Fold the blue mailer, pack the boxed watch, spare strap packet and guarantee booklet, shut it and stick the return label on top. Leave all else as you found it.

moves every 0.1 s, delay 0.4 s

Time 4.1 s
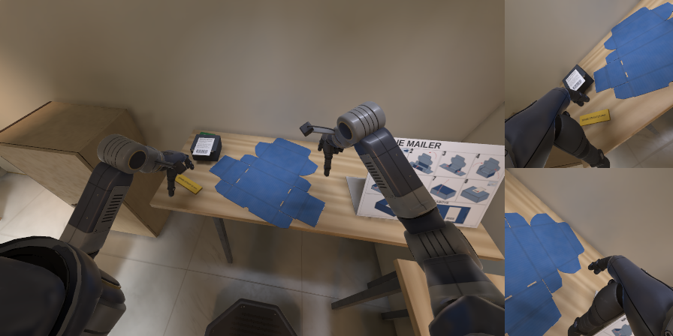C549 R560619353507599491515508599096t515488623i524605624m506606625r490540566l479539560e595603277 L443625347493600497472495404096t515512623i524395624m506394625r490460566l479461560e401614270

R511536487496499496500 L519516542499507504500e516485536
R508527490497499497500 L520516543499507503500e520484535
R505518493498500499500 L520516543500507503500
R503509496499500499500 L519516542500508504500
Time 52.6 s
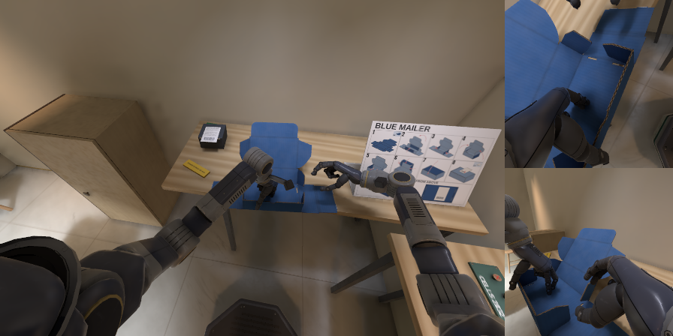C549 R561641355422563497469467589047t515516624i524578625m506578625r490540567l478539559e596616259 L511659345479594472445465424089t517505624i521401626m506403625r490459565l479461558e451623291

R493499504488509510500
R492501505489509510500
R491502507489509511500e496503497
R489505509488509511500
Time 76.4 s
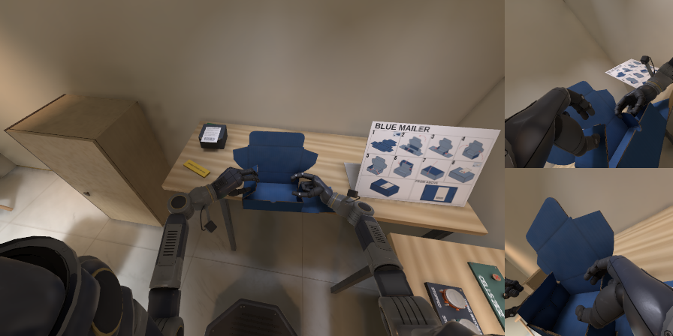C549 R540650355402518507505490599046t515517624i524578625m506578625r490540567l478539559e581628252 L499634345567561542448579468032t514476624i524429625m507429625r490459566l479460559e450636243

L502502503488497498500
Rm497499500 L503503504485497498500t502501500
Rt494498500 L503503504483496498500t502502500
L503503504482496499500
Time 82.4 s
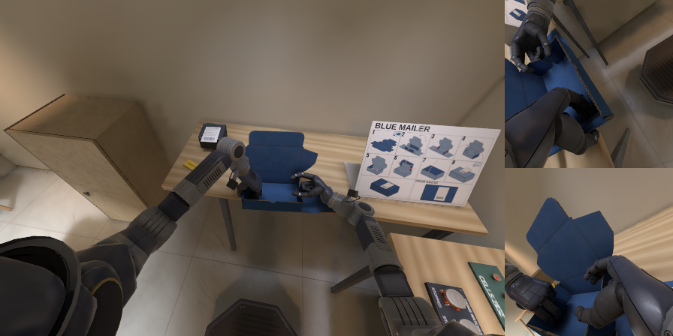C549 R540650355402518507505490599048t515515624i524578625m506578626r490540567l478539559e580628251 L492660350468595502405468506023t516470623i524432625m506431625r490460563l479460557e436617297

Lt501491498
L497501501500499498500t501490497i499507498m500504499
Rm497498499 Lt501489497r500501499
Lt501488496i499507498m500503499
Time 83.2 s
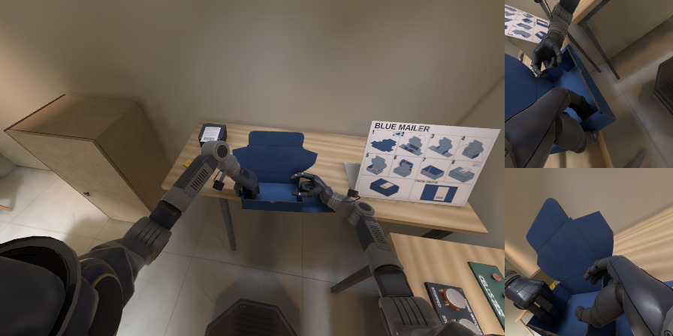C549 R540650355402518507505489599047t515516625i524578625m506578625r490540567l478539559e580628252 L492659350488599502401488507016t516467623i524437625m506437624r490458561l478460556e433621292

Lt501483494i499508498m500504499
Rm498500500 Lt501482494m500504499r500500499
Lt502480493i499510497m500505498
L500501500499500500500t502479492i499511497m500506498
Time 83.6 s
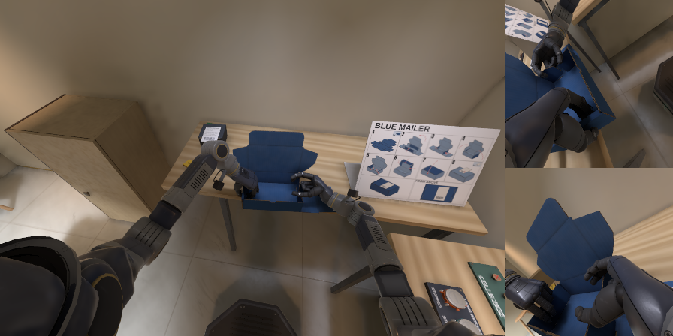C549 R540650355402518507505490599047t515515624i524578625m506578625r490540567l478539559e580628252 L492659350488599502401487507011t516466623i523439625m506439623r490458560l479460555e433621292

L501501500t502478491i498512496m500508497l500500499
L502500499t501482493i498510497m500506498r500500499
Rm497499501 L503500499t500493498i499502499m500501500r500500501
Lt501500500i501497501m500497501l500500501
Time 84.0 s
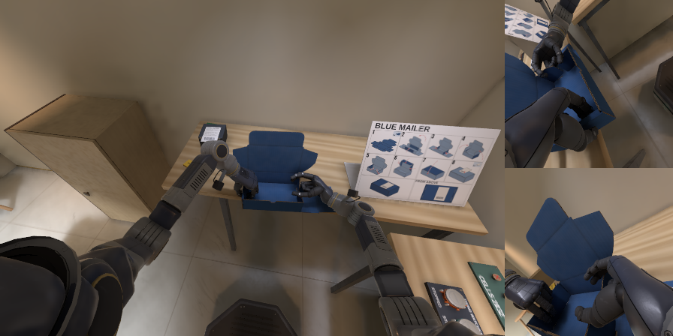C549 R540650355402518507505490599048t515515624i524578625m506578625r490540567l478539559e580628252 L492659350487599502401487507009t516464623i524440625m506440623r490457559l479459554e433621292

Rt492499499 L503499500500500500500t500501500i501495501m500495501r500500501
L504500500t500499499i501498500m500498500
L503500499t500499500i500499500m500499500
L502499499t500499499i500497500m500497500
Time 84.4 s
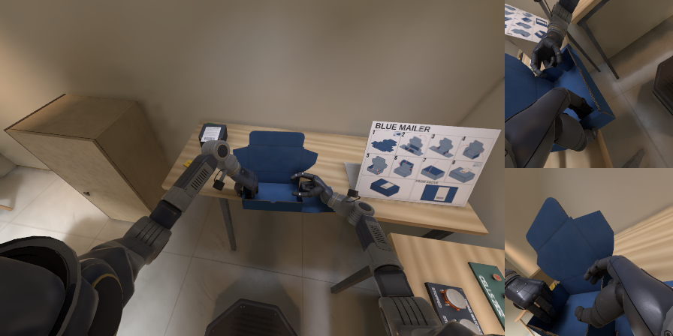C549 R540650355402518507505490599048t515515624i524578625m506579625r490540567l478539559e581628251 L492659350487599501401487507007t516465623i523442625m506442623r490457558l478459553e433621292

Rm498498499 L502499500500500501500t500506500i500490500m500490501r500500502l500500501
L503500500500500502500t500503499i499494499m500493501l501501503
L503501500500499507500t499507499i499491499m500492501l501502503
L503503500501500512500t499506500i499494500m500496501r500500502l501501503
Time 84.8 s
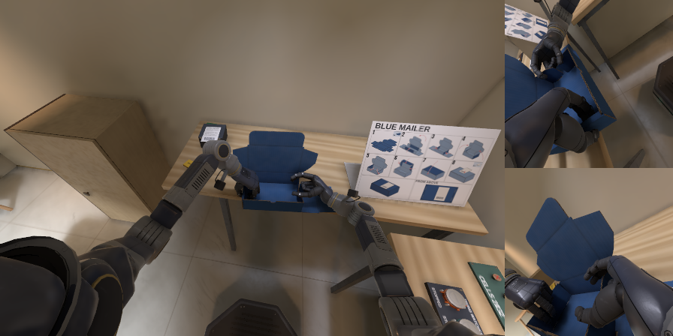C549 R540650355402518507505490599048t515515624i524578625m506579626r490540567l478539559e581628251 L493658350487599501401487507016t516469624i524438625m506439623r490457559l478459554e434620292

L504505499501500515500m500496501
L504505499501500516500t500499501i500500501r500502504l500500502
Rm497500500 L503504500501500512500i501503500
L501502500501500506500t500499500i501504500
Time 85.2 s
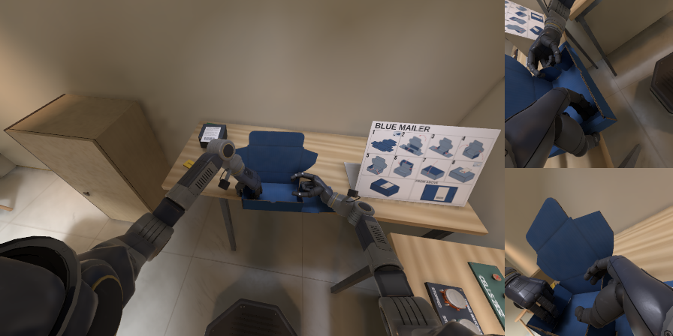C549 R540650355402518507505490599048t515515624i524578625m506578625r490540567l478539559e580628251 L494659350477597502403477507034t515477623i523427625m506428625r490457562l479461557e435619295

L499501500500500502500t500495499i500502499m500502499
Rt492500499 Lt502479495i499508498m500509497r500500498l500500499
L499501500t503466489i498515497m499516495r500500497l501500497
L499500500500500499500t504464486i498518495m499518493
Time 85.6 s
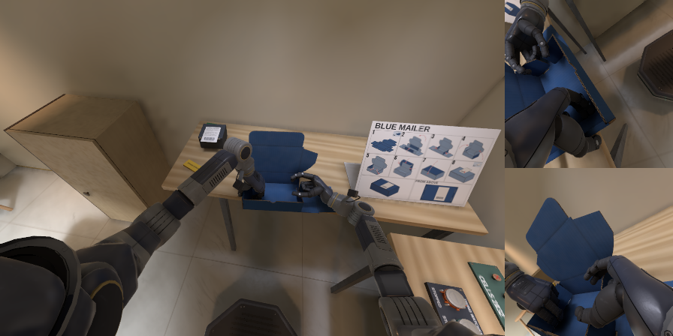C549 R540650355402518507505490599048t515515624i524578625m506578625r490540567l478539559e580628251 L494660350460592503408460506038t515480625i524427625m506426625r490459566l479461559e439616299

L501501499t503470488m499512496r500500497l501499497
Lt502474489i499511497m500509498r500500497l501499498
Rm498498501 L502501500500500499500m500509498r500500497l501500498
L501501500t502473487i499510497m500510497r500500497l500500498
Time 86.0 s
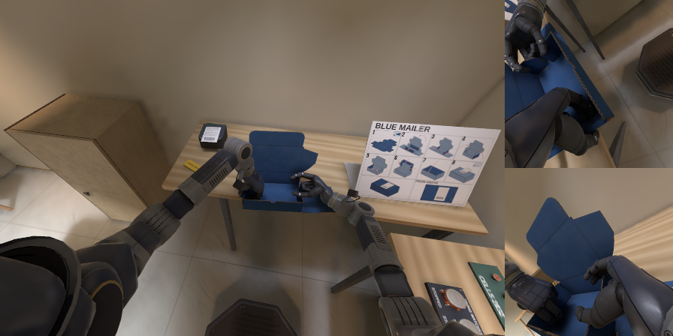C549 R540650355402518507505490599048t515516624i524578625m506579625r490540567l478539559e581628251 L493660350460592503409460506015t516466622i523436624m506437622r490459563l479461557e439616299

L500502500500500499500t502471486i499512496m500511496r500500497l500500498
L500502500500500499500t501470486m500512496l500500498
Rt492499500 L499501500499500495500r500499498l500499498
Rm498497499 L497500499499500491500
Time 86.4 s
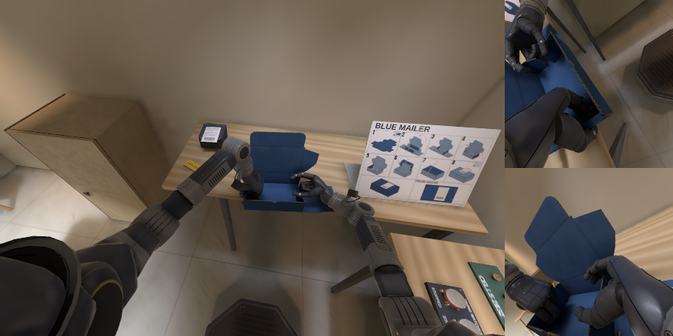C549 R540650355402518507505490599048t515516624i524578625m506579626r490540567l478539559e581628252 L493660350462592503408462506006t517463622i522442623m506441622r490459560l479460554e438616299

L496499499499500487500
L496498499498501485500t500472486i497514495m498513494r499499499l500499499
L496498500498500487500e491505490
Rm499498500 L496498501499499490500
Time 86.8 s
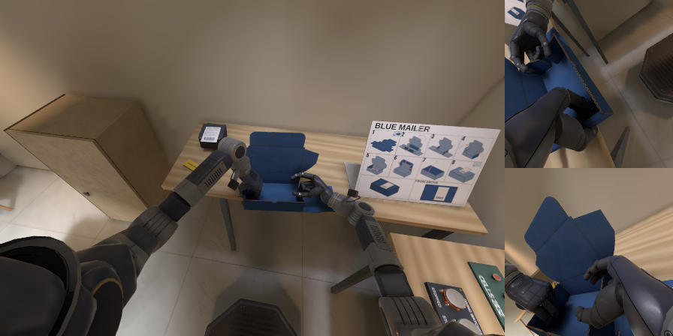C549 R540650355402518507505490599049t515515625i524578625m506579626r490540567l478539559e580628252 L492659350470595503405469506005t517461622i524441624m507441623r490458557l479460552e436618296

L496499501500499494500
hold
Rt492500499m498499500
hold
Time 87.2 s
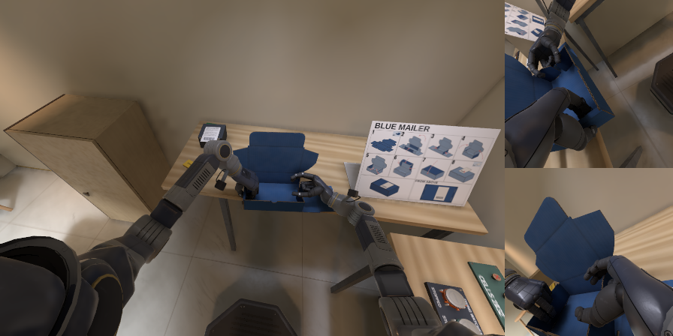C549 R540650355402518507505490599048t515515625i524578625m506578625r490540567l478539559e580628251 L492659350487599501401487508004t516462622i522442624m505443623r489456556l478459551e432620292

Lt500473486i499511495m500509495r500501499
L497503501t499480491i500507497m500506497
L497507501499499498500t498485494i500505498m501503498
L497511501499499497500t497488495i500503498m501502499
R497508499 L496515501t497490496i500501499m501500500
Rt493498499m497499500 L496519501498498498500t501490497
L495521500t501490497i500499500
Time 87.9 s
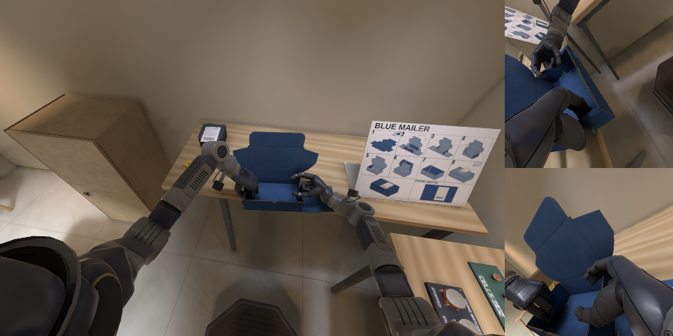C549 R540650355402518507505490599047t515515625i524578625m507578625r490540567l478539559e580628251 L492659350488599502401488508004t516462623i522443624m505443623r489456556l478459551e432621292

L495520500t501490497m499499500r500500502
Rt493496499 L494520500r500500502
Rm498498500 L494519500496498498500t500491498i500499501m500498501r500501502l500501501
Rt493495499 Lt499497500i501497502m500496502r500502506l501502505
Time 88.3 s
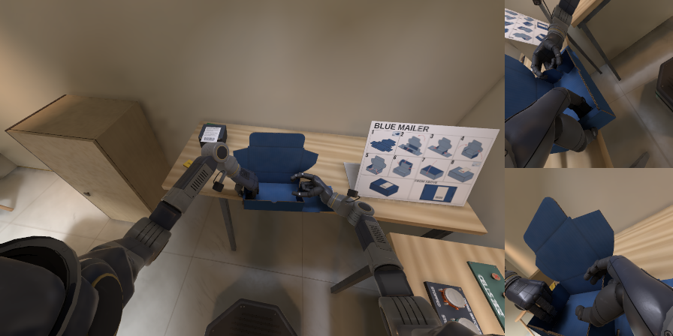C549 R540650356402518507505490599046t515517625i524578625m506579625r490540567l478539559e580628253 L493660351490599504401490508008t515466624i523443623m507443623r490457553l478459550e433621292

Lt499501500i501496502m501495502r500502511
Rt493495499 Lt499501500i501496501r500502512l501501507
Rt493495499m499499500 Lr500501514
Li500499500r500501515
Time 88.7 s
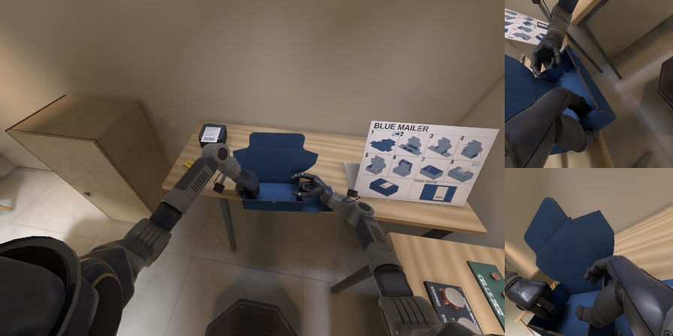C549 R540650356402517507505490599046t515517624i524578625m506579625r490540567l478539559e580628253 L493661351490599505401490508012t516468624i523441624m506442623r490458552l478459551e433622292

Rt493494499 Lr500501516l501500502
L493518499t499500500i500499500m500499500r500500517
Rt493494500 L493515499r499500518
L494510499495499498500t500502500i500497500m500497500r499499518
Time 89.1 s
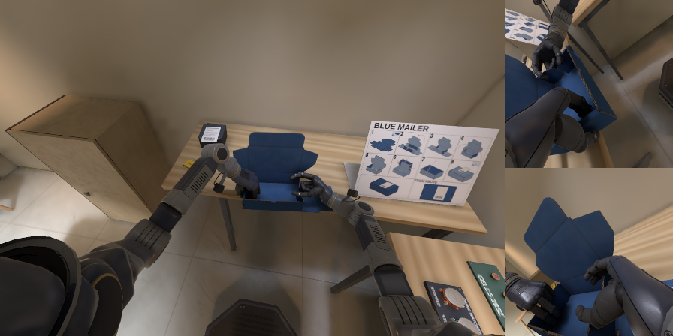C549 R540650356402517507505490599046t515517624i524578625m506578625r490540567l478539559e580628253 L493661351491599505401491508018t515471625i524437625m507437625r490459553l478461558e433622292

Rt493494500 L496504498495498497500r499499518
L497498498495498497500t500503500i500497500m500497500r500498516
L500496498495499497500r500497516
Rt493497499 L502495498r500496513
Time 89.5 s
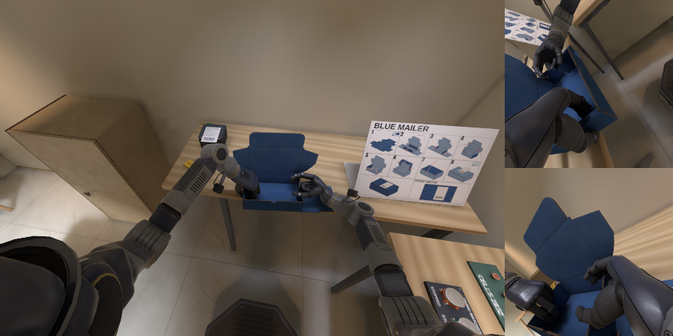C549 R540650356402518507505490599048t515515624i524578625m506578625r490540567l478539559e580628253 L493660351492600505401491507019t515471625i524436625m507437625r490460557l479461560e432622291

Rt493499499 L502497498r499496510
Rt495499499i499499500 Lr499499502
Rt499506500i499497500m499498500r500500499 Lr500502492
Rt500509499i499496499m499496499r500500497l501500497 L499500500r501503490
